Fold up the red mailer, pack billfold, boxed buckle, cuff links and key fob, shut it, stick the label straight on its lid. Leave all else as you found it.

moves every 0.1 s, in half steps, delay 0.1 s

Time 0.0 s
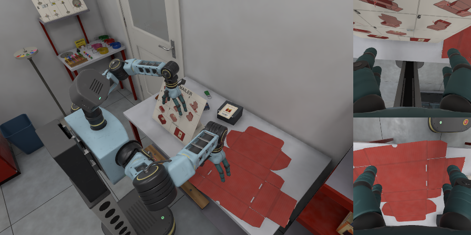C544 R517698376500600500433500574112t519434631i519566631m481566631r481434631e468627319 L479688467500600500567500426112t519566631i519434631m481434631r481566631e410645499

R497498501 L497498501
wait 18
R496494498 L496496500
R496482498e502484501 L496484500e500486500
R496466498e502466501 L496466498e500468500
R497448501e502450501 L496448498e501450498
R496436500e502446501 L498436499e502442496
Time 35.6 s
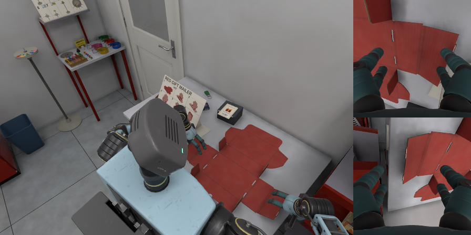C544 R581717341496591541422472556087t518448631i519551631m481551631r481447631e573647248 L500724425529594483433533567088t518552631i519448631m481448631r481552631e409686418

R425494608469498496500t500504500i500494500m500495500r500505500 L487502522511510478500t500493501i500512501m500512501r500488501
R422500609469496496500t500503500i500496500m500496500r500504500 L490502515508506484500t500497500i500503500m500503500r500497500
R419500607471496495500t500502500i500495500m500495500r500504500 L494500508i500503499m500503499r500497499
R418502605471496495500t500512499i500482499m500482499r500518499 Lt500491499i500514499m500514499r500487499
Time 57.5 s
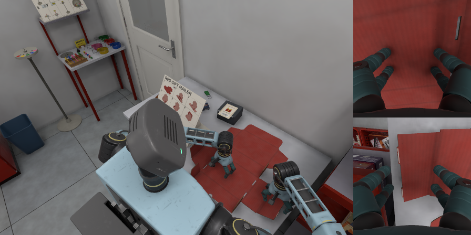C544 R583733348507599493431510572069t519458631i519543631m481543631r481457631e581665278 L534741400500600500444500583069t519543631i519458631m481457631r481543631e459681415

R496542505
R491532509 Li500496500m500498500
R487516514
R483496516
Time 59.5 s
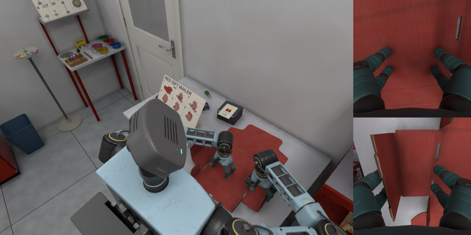C544 R569732362507599493431510571070t519457631i519543631m481543631r481456631e580669291 L534741400500600500444500583069t519543631i519458631m481456631r481543631e459681415

R494496471548494510500 Li500494500
R495494469552494512500t499502499r500503500 Li500494500r500501500
R495498469552494512500
R495504473548496512500
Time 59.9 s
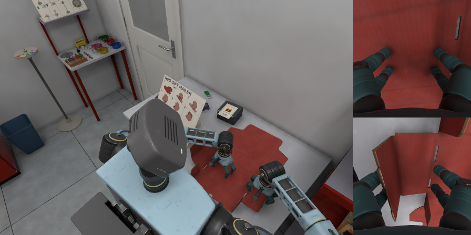C544 R568731358501598519429488569069t518458631i519543631m481543631r481457631e580665271 L534741400500600500445500583069t519543631i519458631m481457631r481543631e460681415

R497518479535496510500t500501500 Li500493500
R500526487
R501524494509498504500t501500501
Rt501499500
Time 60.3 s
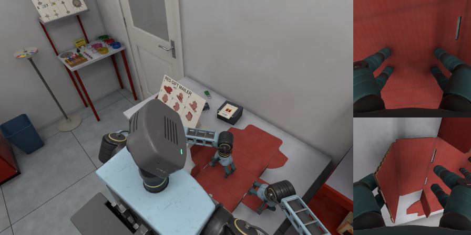C544 R568734355496593537428471563068t518459631i519543631m481543631r481457631e578662262 L534741400500600500444500583069t519543631i519458631m481457631r481543631e460681415

R499504502t501498500 Lt500501500
Lm500501500
R499500502 L499500502500500500500i500492500
hold
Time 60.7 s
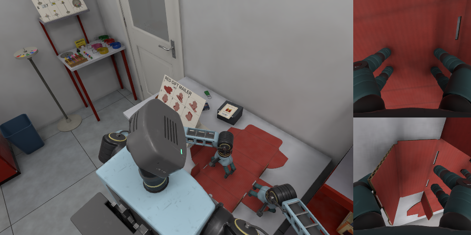C544 R568735355495592538428470563070t519457631i519543631m481543631r481457631e577662262 L534741400500600500445500583070t519543631i519457631m481457631r481543631e460681415

hold
Rt499500501 Li500501500
Lt500499500i500505500m500500501
Li500506500
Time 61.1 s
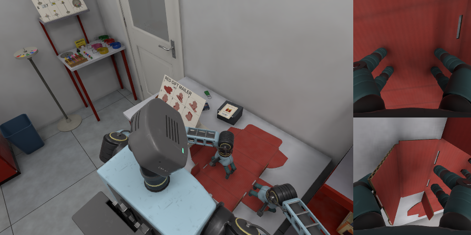C544 R568735355495592538428470563071t518456631i519543631m481543631r481458631e577662261 L534741400500600500445500583075t519544631i519453631m481458631r481543631e460681415

Rr500501500
Rr500500501
Rr500499500
R496500500 L494508499m500499500
R493498501t500501500 L487514498500498500500
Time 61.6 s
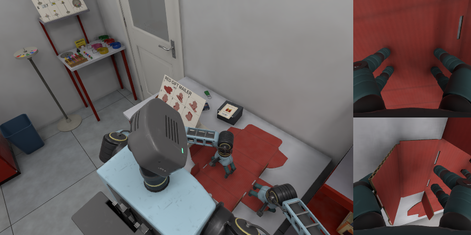C544 R568735355495592538428470563071t518456632i519543631m481543631r481458631e577662261 L534741400500600500444500583071t519543631i519456631m481458632r481543631e459681415

R486482506497502496500r500499500 L487518498
R479460516495502493500t501501499
R471444528490504488500 L492516498500500500500
R464438538488504488500
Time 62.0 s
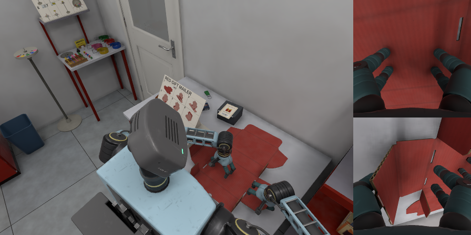C544 R566730357498593536428474564070t519457631i519543631m481543631r481455631e578663264 L534741400500600500444500583070t518543631i519456631m481457631r481543631e459681416

R458442546486504487500 Li500501500
R452450552485506486500r500503500 L492516498
R448460557485506486500
R443472561485506486500t499503501r500503500
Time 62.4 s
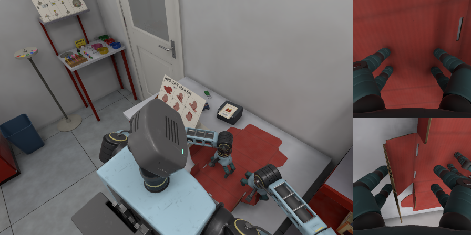C544 R559722364506596528429485568072t519455630i519543631m481543631r481456631e580667277 L534741400500600501444500583071t518543631i519456631m481457631r481543631e459681416

R441484562486504487500 Lt501501500
R440492564486504487500r500501500e488520621 Lm500501500
R451498550t500505501e487514591 Li500502501
R472502531496502494500t500505501r500499500
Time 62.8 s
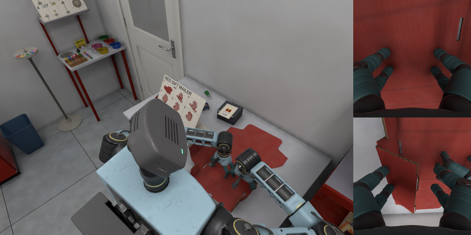C544 R550719374514597520430496571071t518456631i519543631m481543631r481458631e579671297 L534742400501600501444500583071t518543631i519456631m481456631r481543631e459681416

R506498492506498505500
R540492455517494515500t500503500
R567494426524492523500
R578502413528492525500
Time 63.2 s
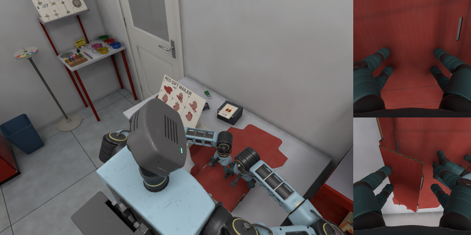C544 R554718370508596526429487569068t518459631i519543631m481543631r481457631e581669286 L534742400500600500444500583071t519543631i519456631m481456631r481543631e459681416

R578494413524492523500t501500500 Li500503500
R573476420518494518500t500499500 Lm500501500
R559442438513496511500t500498500
R542412456 Lt501500501i500503501r500499500
